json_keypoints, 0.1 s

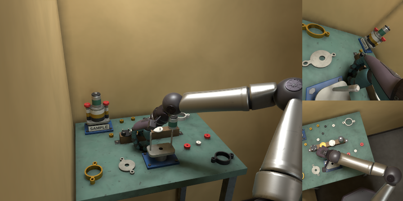R 567 76 16, 0 0 -100, 82 57 0, 10, tips 15 33 124, 24 57 125, 7 58 125, -10 40 66, -21 39 60. Base. Camera -135 406 585, 80 -42 -43, -45 -89 2
{"arm": {"points": [566.6, 76.5, 136.1, 554.2, 67.6, 16.1, 578.9, 85.0, 16.1], "thumb": [14.7, 32.6, 124.4], "index": [24.1, 57.3, 125.2], "middle": [6.7, 58.3, 125.3], "ring": [-9.9, 39.9, 65.8], "little": [-21.1, 39.0, 59.7]}, "base": [0.0, 0.0, 0.000]}

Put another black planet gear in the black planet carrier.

{"arm": {"points": [566.6, 76.5, 136.0, 558.4, 70.5, 16.0, 574.7, 82.0, 16.0], "thumb": [15.7, 43.6, 121.4], "index": [23.1, 56.3, 124.2], "middle": [5.7, 53.2, 123.3], "ring": [-9.9, 39.9, 62.8], "little": [-21.1, 39.1, 56.7]}, "base": [0.0, -0.1, 0.000]}
